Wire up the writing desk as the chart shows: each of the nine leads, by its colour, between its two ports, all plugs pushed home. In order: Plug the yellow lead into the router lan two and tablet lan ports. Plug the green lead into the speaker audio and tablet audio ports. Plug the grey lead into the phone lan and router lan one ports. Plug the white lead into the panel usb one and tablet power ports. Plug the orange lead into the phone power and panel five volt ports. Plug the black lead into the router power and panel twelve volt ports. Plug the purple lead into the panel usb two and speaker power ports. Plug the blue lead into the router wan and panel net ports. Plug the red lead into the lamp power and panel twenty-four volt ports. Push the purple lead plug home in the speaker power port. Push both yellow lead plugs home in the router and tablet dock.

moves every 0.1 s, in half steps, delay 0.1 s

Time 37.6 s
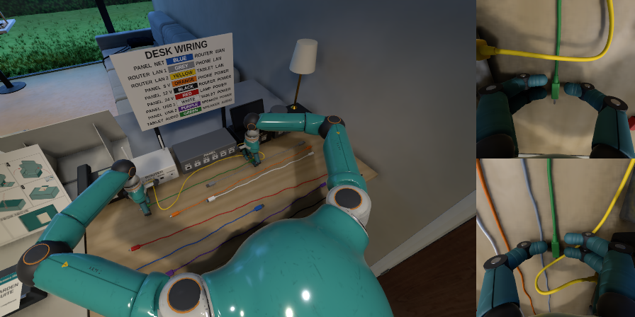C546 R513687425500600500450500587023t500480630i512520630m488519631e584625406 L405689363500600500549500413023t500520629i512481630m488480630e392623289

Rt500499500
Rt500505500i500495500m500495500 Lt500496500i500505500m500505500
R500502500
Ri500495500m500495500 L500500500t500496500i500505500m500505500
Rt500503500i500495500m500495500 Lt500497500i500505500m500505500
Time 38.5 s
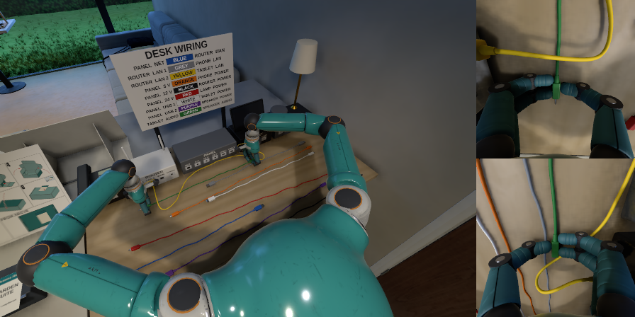C546 R513687425500600500450500587008t500486630i512511631m488511631e585625406 L405689363500600500549500413008t500515630i512489631m488489631e392623289

R493500498i500495500m500501500 Lt500495496i500505497m500504497
R480498490t500506496i500495497m500494497 Lt500488492i500510494m500509494
R469494483t500514492i500491494m500488494 Lt500482488i500513491m500512491
R464494480t500515491i500490493m500487493 Lt500484489
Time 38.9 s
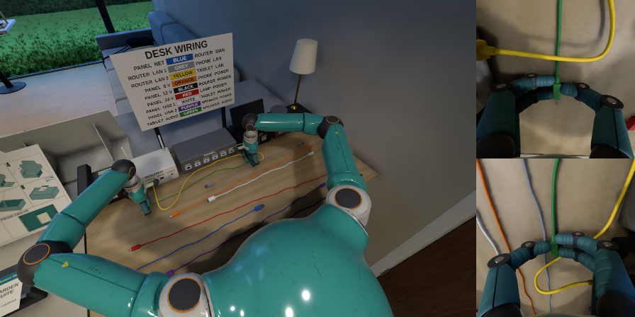C546 R510687423500600500450501587005t500486629i512507631m488510630e583625406 L405689363500600500549500413006t500514629i512491630m488491630e392623289

R472488484t500513492i500491494m500490494 L500490500t500483489i500515491m500513492
R487474493t500513492m500489494 L500474500
R500452497i500490494 L502450499
R509434493t500514492m500488494 L503428495
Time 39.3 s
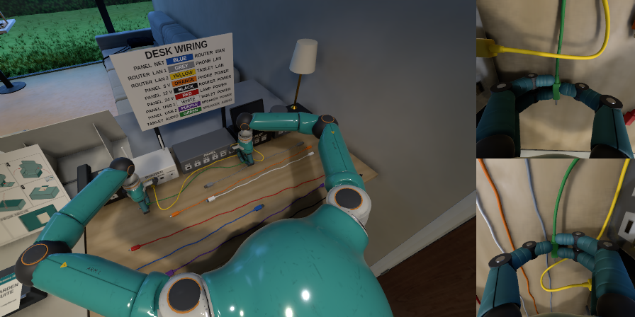C546 R505683421500600500450500587004t500487629i512508630m488509630e578624407 L405686363500600500549500413005t500513629i512490631m488491630e392622289

R526428477t500514491i500490493 L511420479
R545436460i500489493e549460487 L525426455
R559446452m500487493 L536438436
R560454450t500516489i500487491m500486491 L538448432
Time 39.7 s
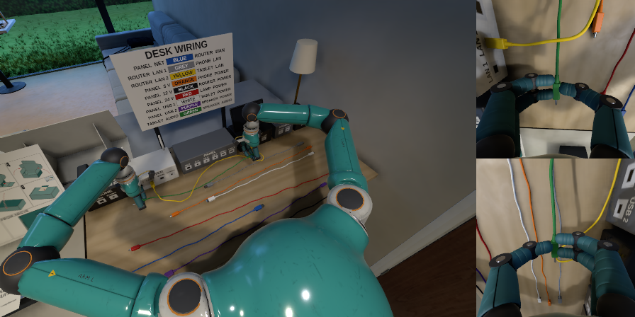C546 R512668414500600500450500587004t500487629i512508631m488509631e584617405 L409669356500600500549501413005t500513629i512491631m488491630e392616284

R552464456t500517488m500485491 L533462438
R540474466 L526470452
R526484477 L517480469
R511492489 L507492487
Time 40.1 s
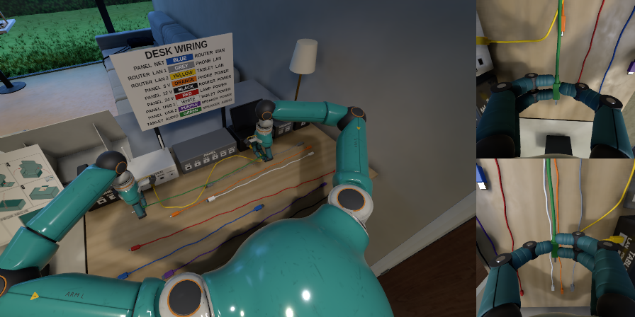C546 R523661406500600500450500587004t500487629i512508631m488509631e596612402 L415661344500600501549501413005t500513629i512491631m488491630e392612273

R502498499
hold
hold
hold
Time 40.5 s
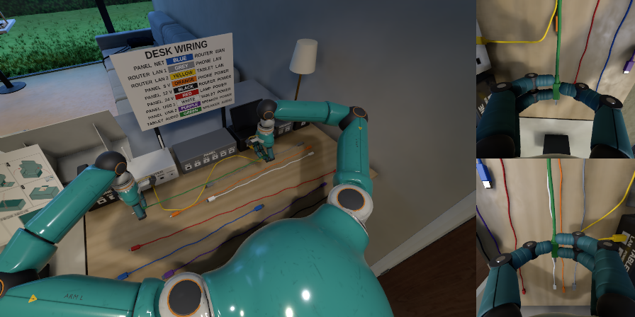C546 R524661405500600500450500587004t500487629i512508631m488509631e597612401 L416661343500600500549500413005t500513629i512491631m488491630e392611272

hold
R513502513500490500500 L514500512500508500500
R525504529500480500500 L529502523500516500500
R532504538500470500500 L546502535500524500500e505498549
R535504541500464500500 L556504545500530500500
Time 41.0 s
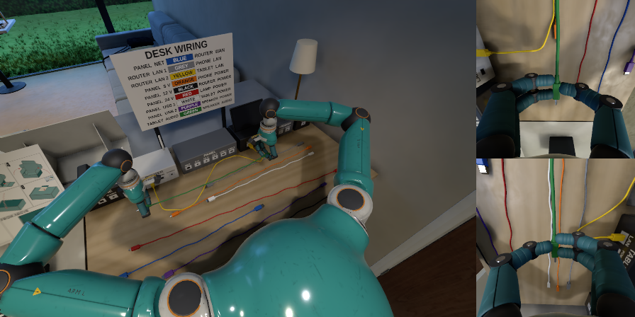C546 R527661409500600500442500581004t500487629i512508631m488509631e599612401 L420661346500600500542500409005t500513629i512491631m488491630e392612275

R538506542500462500500 L561504549500534500500
R538506542500462500500 L564504549500536500500
R536504540500462500500 L565504551502536499500
R538504542500462500500 L564504552502536499500
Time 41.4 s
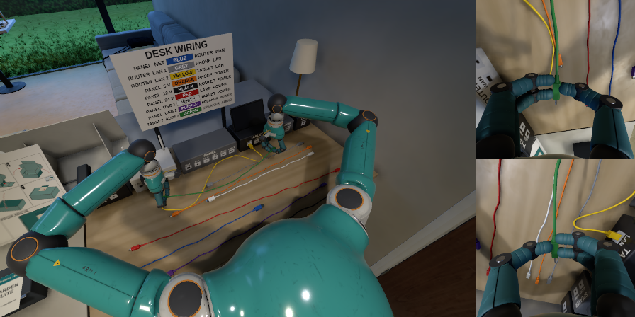C546 R535662418500600500421500561004t500487629i512508631m488509631e605614399 L434662357500600500517500401005t500513629i512491631m488491630e395612291

R538504542501462502500 L562504550500536500500e529498569
R536506540500462500500e518496491 L564504549501534502500e535498567
R538506542502464499500 L564504549503534500500
R535504541502462499500 L562504550502536499500i500516489
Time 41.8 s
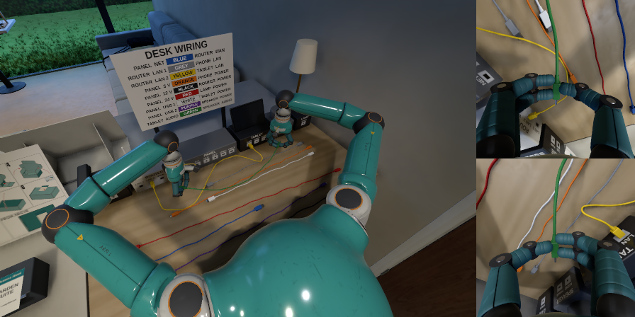C546 R543663427500600500407500537004t500487629i512508631m488509631e610614397 L448663368500600500491500400005t500513629i512491631m488491630e401613307

R535506541500462500500 L562504550500536500500
R535504541500462500500 L564504549500534500500
R538506542500462500500 L564504549502534499500
R538506542500462500500 L564504549502536499500e554502556
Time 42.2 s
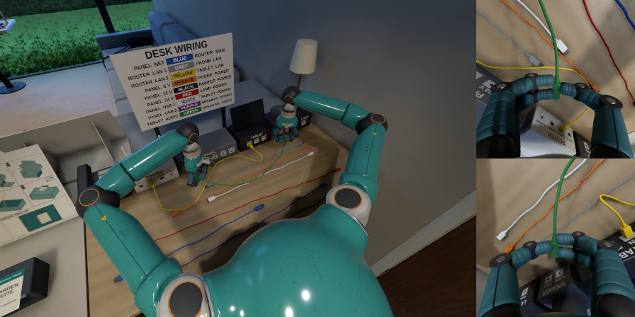C546 R551665436500600500400500509004t500487629i512508631m488509631e612615395 L461664379500600500464500407005t500513629i512491631m488491630e410615321

R536504540501462502500 L564504549501536502500e558500554
R536506540501462502500 L564504552501534502500e562500550
R533510542502462499500 L564504552502534499500e563500547
R528516542502462499500 L562504550502536499500
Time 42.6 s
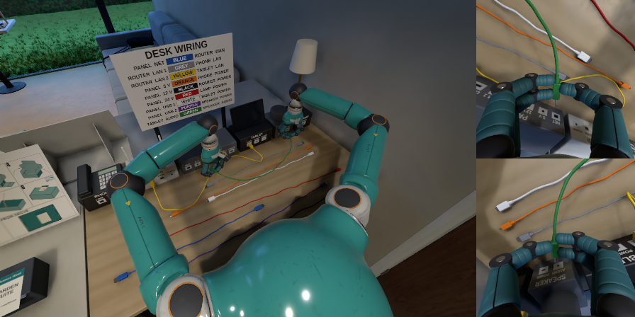C546 R559666445499600501402500481004t500487629i512508631m488509631e614616395 L475665390500600500441500419005t500513629i512491631m488491630e423615333

R518528539500462500500 L562504550503536500500
R507538535500464500500 L564504549503534500500
R495546532502470499500 L563504547500534500500
R489548529502480499500 L557504544500532500500
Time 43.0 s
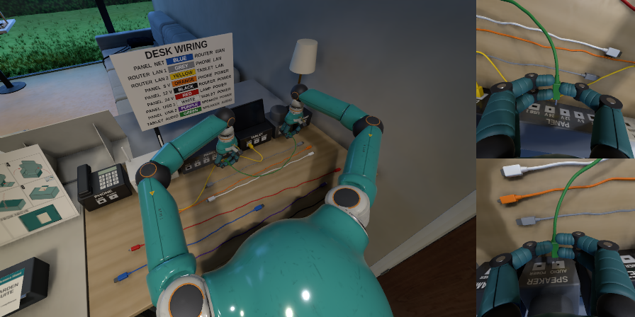C546 R562672454500600500411500455004t500487629i512508631m488509631e611619397 L489666400500600500422500438005t500513629i512491631m488491630e439616342

R486538524500490500500 L548502539503526500500
R488522520500496500500 L535502528503516500500
R491508512 L520502515502508499500
R497502505
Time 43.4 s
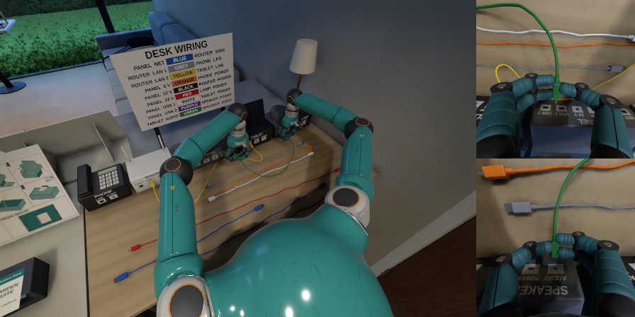C546 R559680459500600500414500449004t500487629i512508631m488509631e606623400 L499666408500600500413500452005t500513629i512491631m488491630e454617347

hold
hold
R497500505502500503500
R493500511504500505500
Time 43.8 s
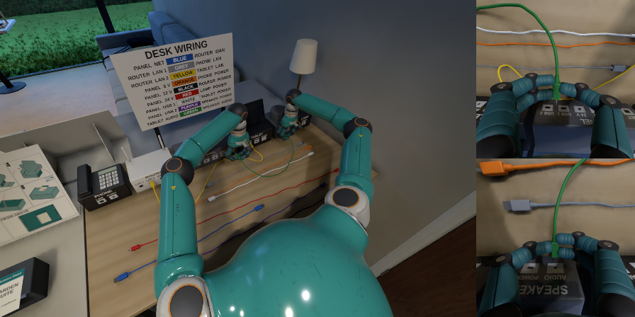C546 R559680459500600501414500449004t500487629i512508631m488509631e605623400 L499666408500600500412500452005t500513629i512491631m488491630e455617348

R493500513
R491500512
R493500511e487496505
R494500512
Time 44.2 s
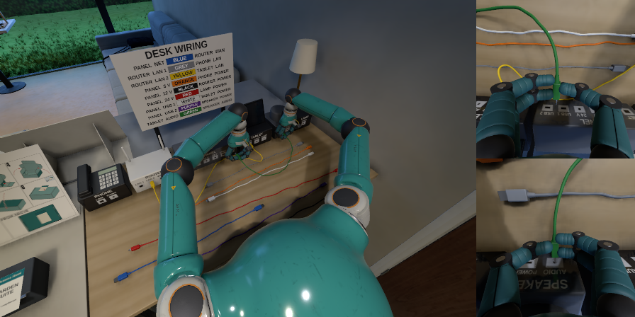C546 R557680462498600502414499449004t500487629i512508631m488509631e604624401 L499666408500600500412501452005t500513629i512491631m488491630e454617348

hold
R497500502502500499500t500518488i500486491m500484491
hold
hold
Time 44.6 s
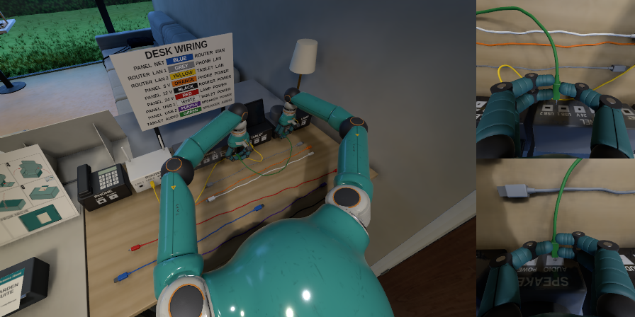C546 R557680463499600502414500449004t500487629i512508631m488510631e602623402 L499666408500600500412500452005t500513629i512491631m488491630e455617348

R495500509
R491500515
R489500519
R488500520
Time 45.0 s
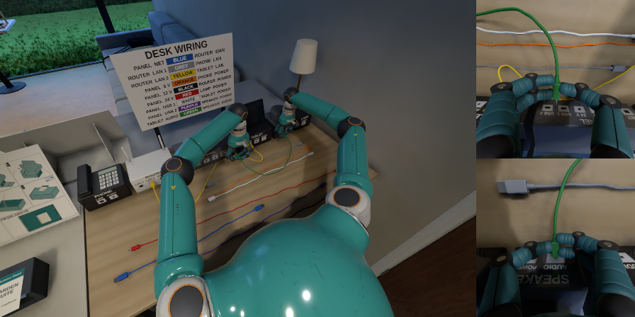C546 R556680464499600502414500449004t500488629i512508631m488510631e600624402 L499666408500600500412501452005t500513629i512491631m488491630e455617348

R490500516
L500502503498500501500
R497500505
R500500497
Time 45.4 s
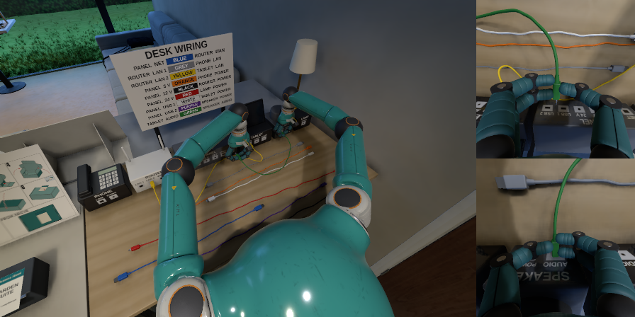C546 R556680465499600502414500449004t500488629i512508631m488510631e598624403 L499666408500600500412500452005t500513629i512491631m488491630e455617348

R499500498 L497500502
R497500502
hold
L500500500
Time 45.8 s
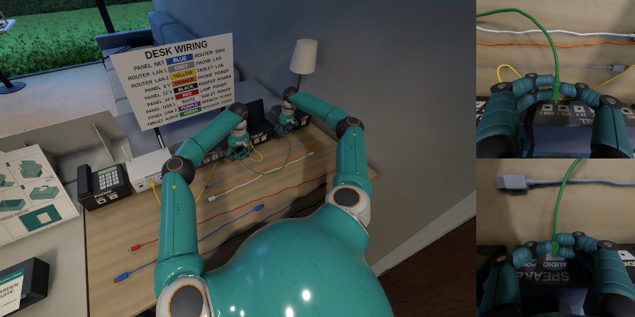C546 R556680465499600503414500449004t500488630i512508631m488510631e599624403 L499666408500600500412500452005t500513629i512491631m488491630e455617348

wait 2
R498482501
R502460496
R508436478t500518487i500484490m500483490
R517424454500502500500t500518486m500481488
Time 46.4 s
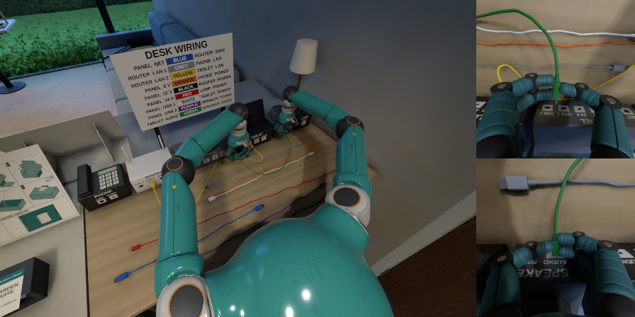C546 R556677465499600502414500449002t500489630i512506631m488510632e599623402 L499667408500600500412500452005t500513629i512491631m488491630e455617348

R526456426t500510495i500491496m500490495
R530484408497502500500t500510495i500491496
R532496398 Lt500484490i500517488m500513493
R529500404497502500500t500511493i500490495m500490494
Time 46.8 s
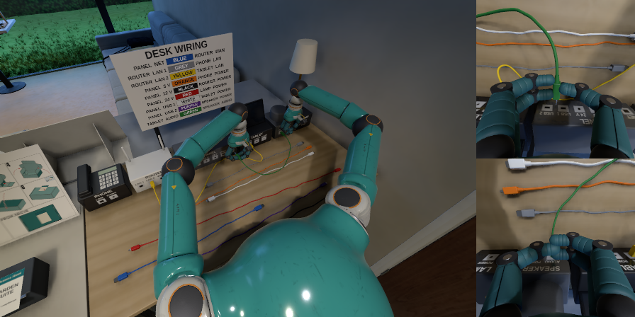C546 R561666450499600503414500450000t500497625i512500627m488500628e613617396 L499666408500600500412500452005t500513629i512491631m488491630e455617348

R516502442t500510494i500492495m500491495
R504502482t500507496i500494497m500493496
Rt500503499i500498499m500498498
Rt500499500i500501500m500500499
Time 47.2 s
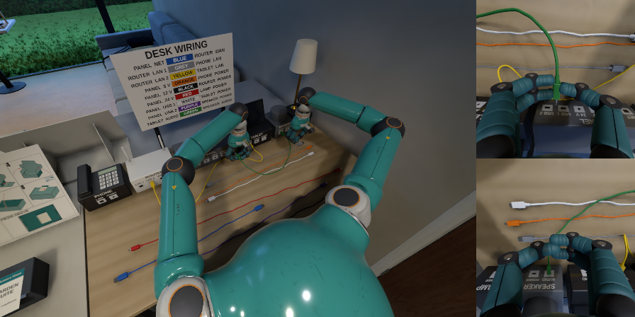C546 R565666437499600502413500450000t500497626i512500628m488501629e622614389 L499666408500600500412500452005t500513629i512491631m488491630e455617348

Rt500498501i500502501m500502500
Rt500496502i500503501m500502501
R500500500t500497501
Rt500495501i500505501m500505501
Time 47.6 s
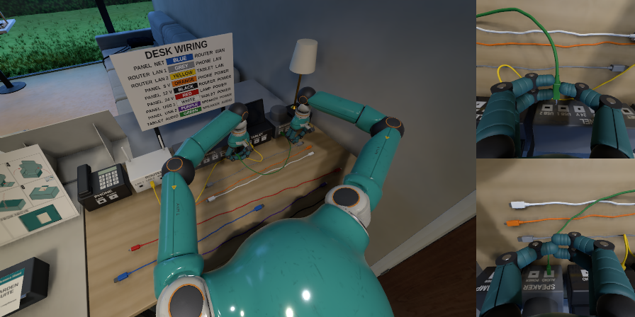C546 R564666438499600502413500451000t500495627i512503629m488503630e622614389 L499666408500600500412500452005t500513629i512491631m488491630e455617348

Rt500489502i500512501m500511501
Rt500486502i500516501m500516501
Rt500488501
Rm500508500
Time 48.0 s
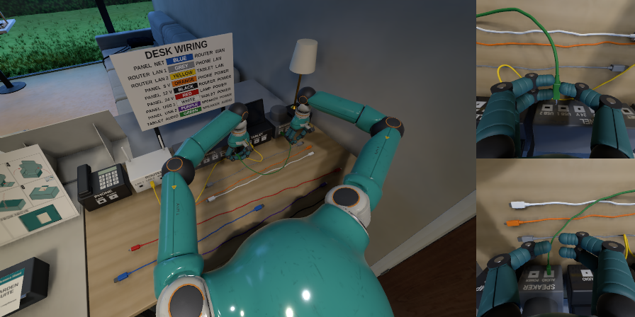C546 R564666438499600502413500451015t500483630i512515631m488515631e622614389 L499666408500600500412500452005t500513629i512491631m488491630e455617348

hold
Ri500501500
Rt500501500
R500492500i500499500
R500480500
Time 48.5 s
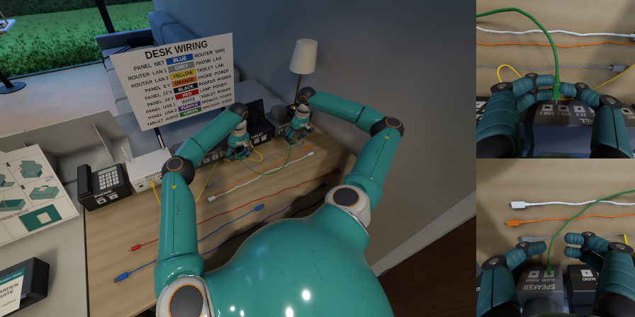C546 R564666438499600502413500450025t500478629i512520631m488520631e622614389 L499666408500600500412500452005t500513629i512491631m488491630e455617348

R500466500
R500456500
R500456500
R500462500
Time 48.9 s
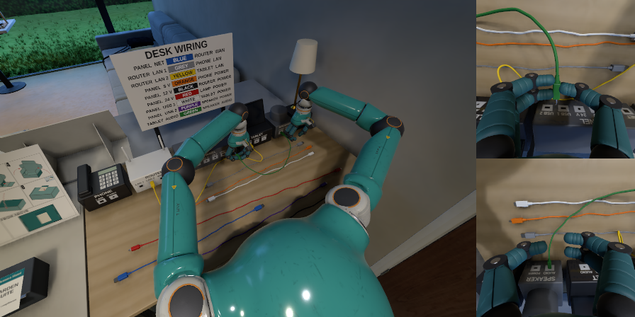C546 R565660438499600502413500450023t500480629i512519631m488520631e621613389 L499666408500600500412500452005t500513629i512491631m488491630e455617348

R498476501
hold
R500500500
hold
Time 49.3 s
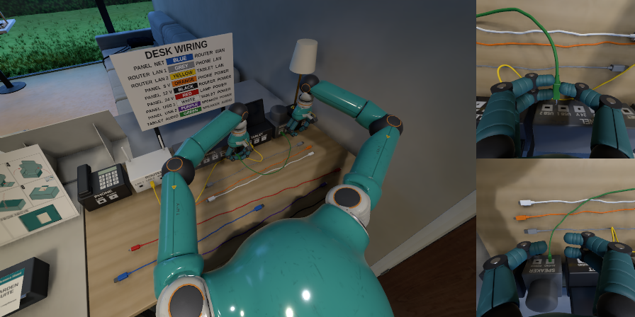C546 R565654438499600502413500450023t500480629i512519631m488520631e620612390 L499666408500600500412500452005t500513629i512491631m488491630e455617348

L502500499
L511500491
L522500480499500498500
L538500465
L553502454499500496500
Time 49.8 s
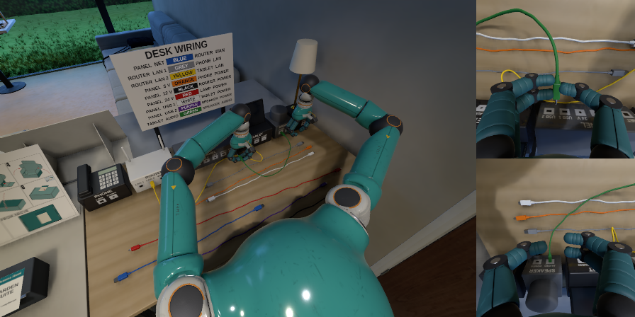C546 R565654438499600502413500450023t500480629i512519631m488520631e620612389 L502666405500600499412500452005t500513629i512491631m488491630e455617348

L560516447
L562532446498500494500
L552554456498502494500e500530503
L537570469498502494500e496532501
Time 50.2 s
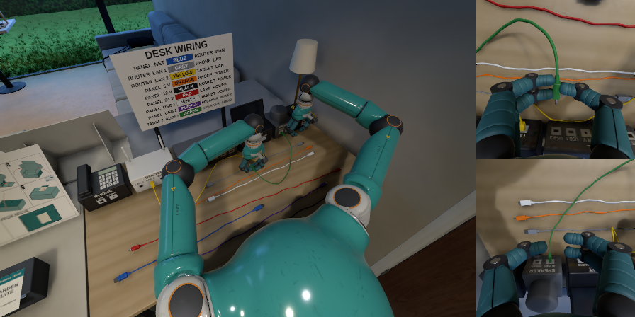C546 R565654438499600502413500450023t500480629i512519631m488520631e620612389 L515671394504600499412503452005t500513629i512491631m488491630e454620348

L524568479e500536503
L516558485498500497500e497536500
L510544490
L507530492
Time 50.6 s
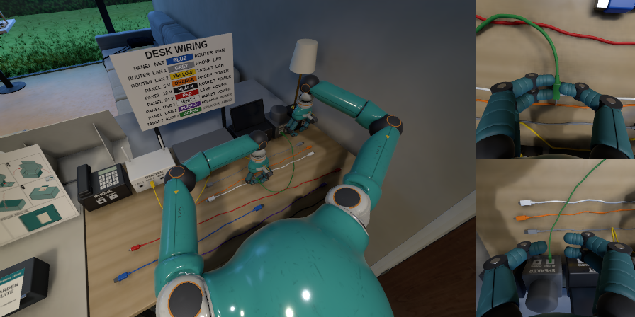C546 R565654438499600502413500450023t500480629i512519631m488520631e620612390 L520685389506600498412504453005t500513629i512491631m488491630e454627348

L505518496502500499500
hold
hold
hold
hold
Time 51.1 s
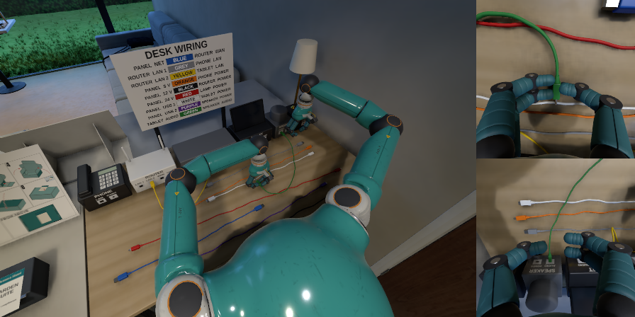C546 R565654438499600502413500450023t500480629i512519631m488520631e620612389 L521688389507600498412505453005t500513629i512491631m488491630e454630348

hold
Lt500491495i500510493m500508496
Lt500499500i500501500m500501500
Lt500501500i500499500m500499500
Lt500503500i500497500m500497500
Lt500504499i500496499m500496499
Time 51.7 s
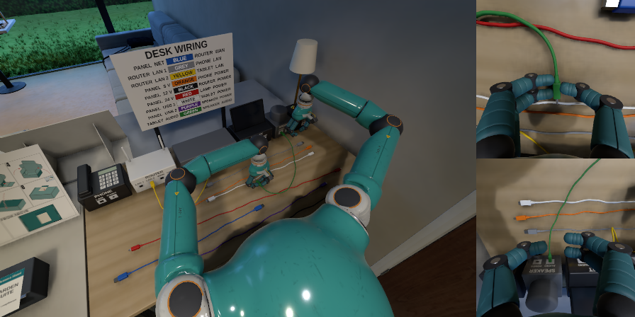C546 R565654438499600502413500450023t500480629i512519631m488520631e620612389 L521688389507600498412505453008t500515630i512490631m488490631e454630348

Lt500507500i500491499m500491499
Lt500506500i500492500m500492500
Lt500503500
hold
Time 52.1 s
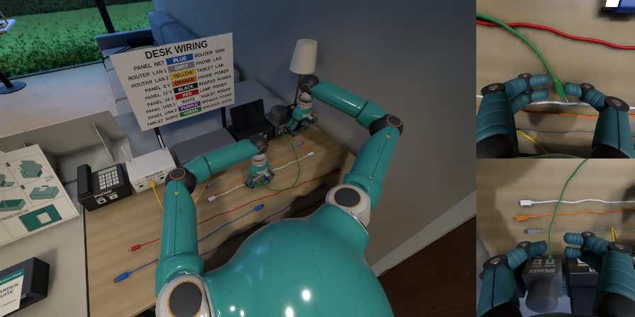C546 R565654438499600502413500450023t500480629i512519631m488520631e620612389 L521688389507600498412505453022t500521629i512482630m488482630e454630348

hold
L500496500
L500488500
L500474500
L500460500
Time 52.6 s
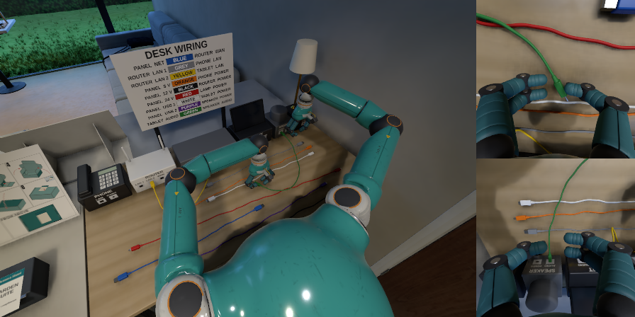C546 R565654438499600502413500450023t500480629i512519631m488520631e620612389 L521687389507600498412505453023t500521629i512481631m488481630e454629348

L500456500
L500458500
L500468500
L500486500
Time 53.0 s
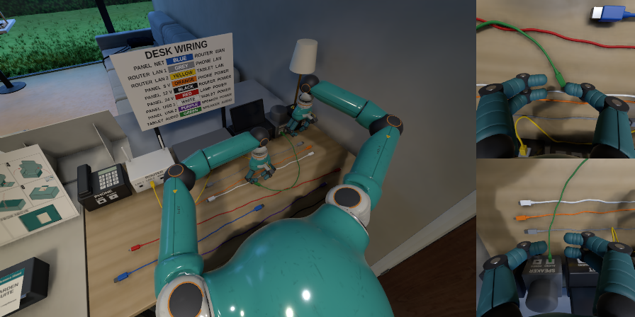C546 R565654438499600502413500450023t500480629i512519631m488520631e620612389 L521678389507600498412505453023t500521629i512481631m488481630e454625348

L500496500
hold
hold
R487504487500496500500i500499500m500499500 L492490496
R472508471500492500500t500503498i500497498m500496498 L484476490
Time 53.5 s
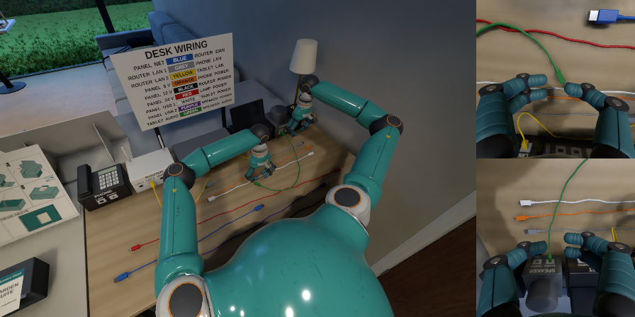C546 R565654438499600502413500450023t500480629i512519631m488520631e620612389 L521676389507600498412505453023t500521629i512481631m488481630e454624348

R457512455500488500500t500501499i500498499m500498499 L474462483
R447516442500484500500t500504498i500496498m500496498 L464456477e462470487
R439520431500480500500t500500501i500500501m500500501 L448460470
R432520426497478500500t500501500i500499500m500499500 L434468461
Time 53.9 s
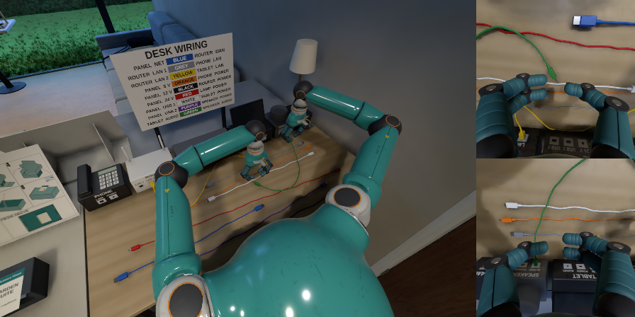C546 R556657429499600502418500443019t500481628i512517630m488517630e619613390 L515669385507600499412505453023t500521629i512481631m488481630e448620346

R431520425497478500500t500499501i500501501m500501501 L427476456
R431520425498478501500t500499501e464504523 L426482454
R431522425498478501500 L426484454498498501500
R431522425499478498500 L426482454
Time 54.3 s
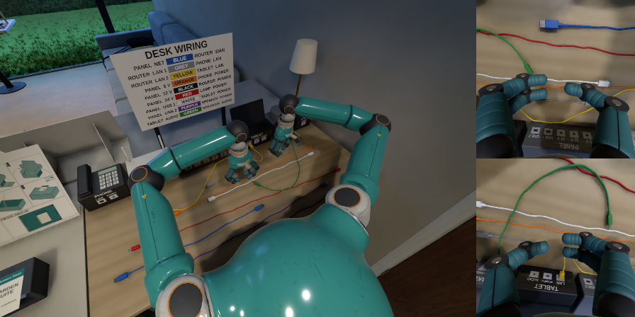C546 R541662412499600501428500430018t500482629i512517630m488517630e613614395 L500663376507600499412506453023t500521629i512481631m488481630e432618339

R432526426499478498500 L427484456
R436530431498480501500 L428484457e441490450
R448538444498482501500 L436486461
R461542457498484501500e455518517 L446486466
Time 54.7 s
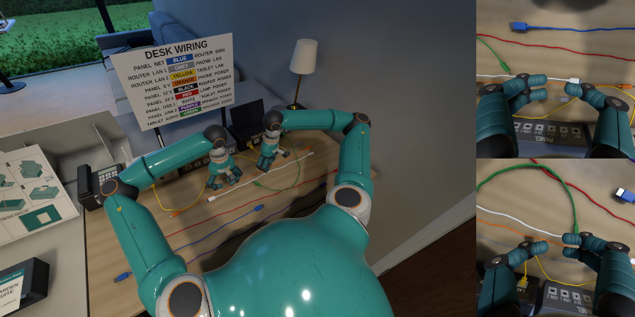C546 R527667396500600501441501420019t500481629i512517630m488517630e600618402 L484659367507600499412505452023t500521629i512481631m488481630e417617329

R472538471498490501500e467514510 L457490475
R482526481500494500500 L470492481
R491514489 L483496488
hold
